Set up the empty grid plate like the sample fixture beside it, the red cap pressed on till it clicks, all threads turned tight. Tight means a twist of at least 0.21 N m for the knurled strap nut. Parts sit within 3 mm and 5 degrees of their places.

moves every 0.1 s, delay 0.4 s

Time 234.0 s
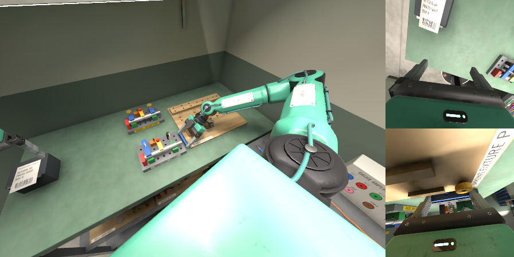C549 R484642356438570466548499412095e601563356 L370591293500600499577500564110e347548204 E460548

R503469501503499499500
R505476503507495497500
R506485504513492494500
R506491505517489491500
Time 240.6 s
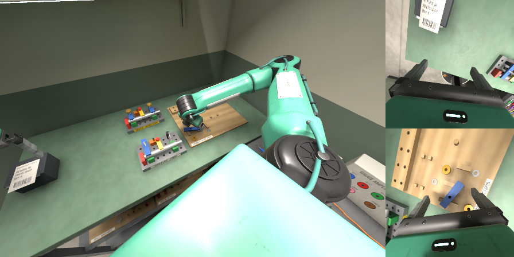C549 R499629373512592538577516438107e581555367 L370589293500600499577500564110e347547204 E460548

R499498498490522508500
R499498498490522508500
R499499499491521507500
R499499499492517506500
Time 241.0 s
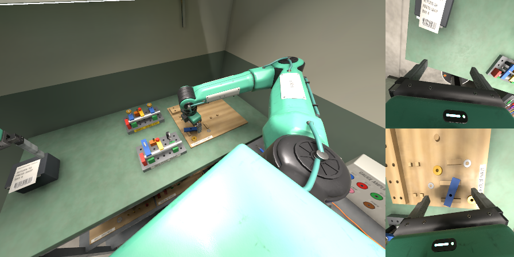C549 R498629373510597520552513415107e585556366 L370590293500600500577500564110e347548204 E460548

R499500498494512505500e503500498
R500504499497507503500
R500507500
R500506500
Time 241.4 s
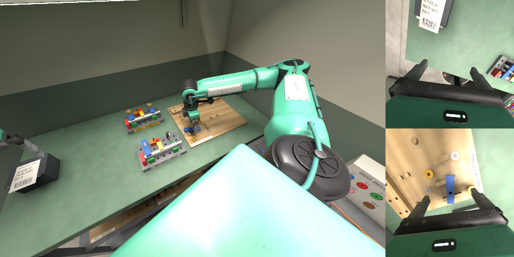C549 R498629372503600504522504403107e588558364 L370590293500600499577500564110e347548204 E460548

hold
hold
hold
hold
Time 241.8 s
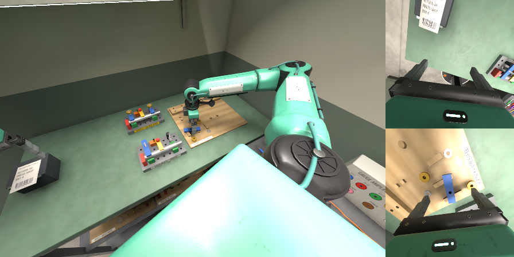C549 R497631373500600500513500401107e588559364 L370591293500600500577500564110e347548204 E460548

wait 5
R500499499500500500460
R500499499500500500460
R500499499500500500460
R501499499500500500460
R501499499500500500475
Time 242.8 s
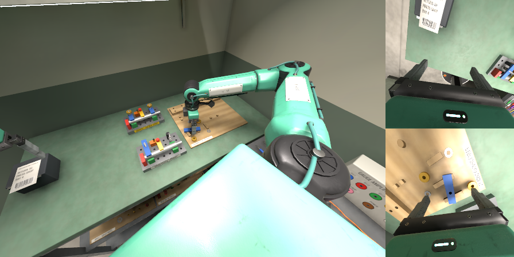C549 R497632373500600500514500401100e589559364 L370591293500600499577500564110e347548204 E460548

hold
hold
hold
R500502499
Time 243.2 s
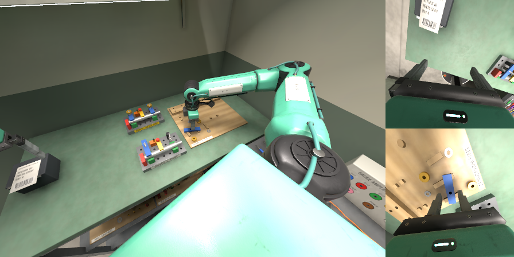C549 R497632373500600500514500401036e589559364 L370591293500600499577500564110e347548204 E460548

R500508498
R500514498
R500517499
R500515499
R500511499
R500505499
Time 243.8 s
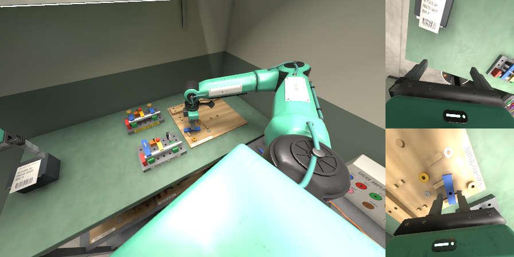C549 R497634372500600500514500401036e588560364 L370591293500600499577500564110e347548204 E460548

R500501499
hold
hold
hold
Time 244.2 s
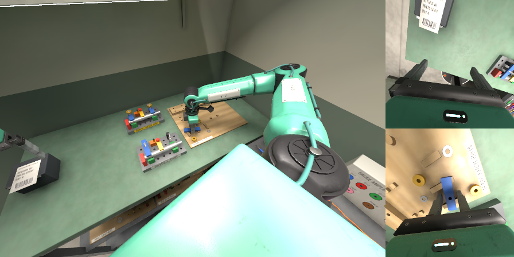C549 R497640372500600500514500401036e587561364 L370591293500600499577500564110e347548204 E460548

hold
R500499499500500500464
hold
hold
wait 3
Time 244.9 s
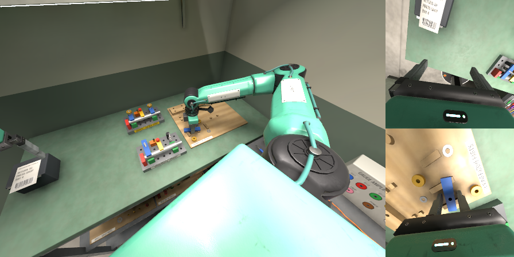C549 R497640372500600500514500401023e587561364 L370591293500600499577500564110e347548204 E460548

R500494499
R500486499
R499473498e500489501
R497459496
R493454492500503500500
R488456488500508500500
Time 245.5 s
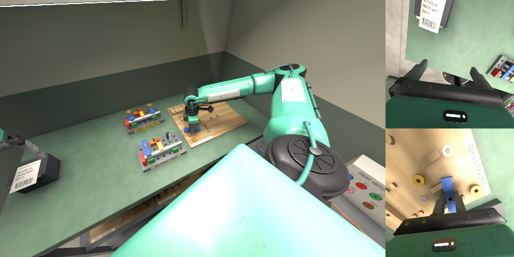C549 R497638372500600500514500401023e587561364 L370591293500600499577500564110e347548204 E460548

R484465485500517500500
R482475484500526500500
R481484482500532500500
R479490479500534500500e476492509
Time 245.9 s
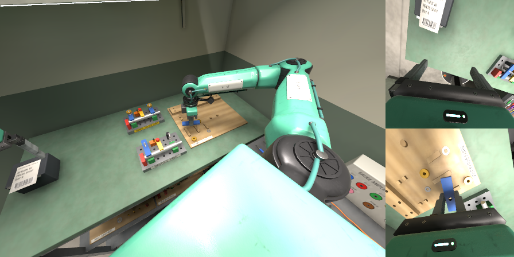C549 R494621370500600500508500400023e587555364 L370591293500600499577500564110e347548204 E460548

R477494478500535500500
R477497478500535500500
R478498479500535501500
R480500481500535501500
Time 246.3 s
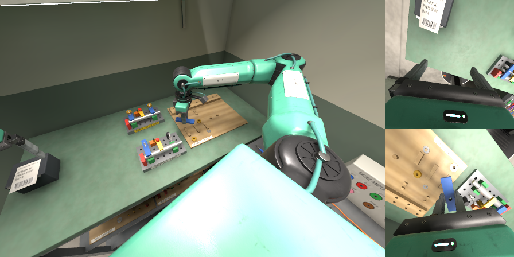C549 R486613363500600500467500406023e579552368 L370590293500600499577500564110e347548204 E460548

R482501482500531500500
R483502483500523500500
R486504486500514500500
R491506491
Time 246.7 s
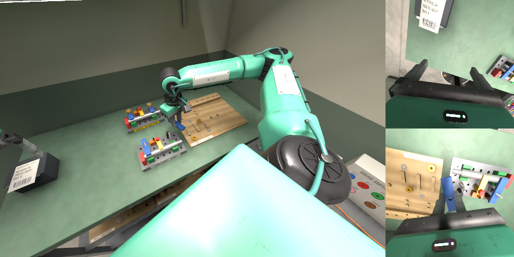C549 R477612354500600500425500434023e569550371 L370589293500600499577500564110e347547204 E460548

R496506495
R499503497500500501500
hold
hold
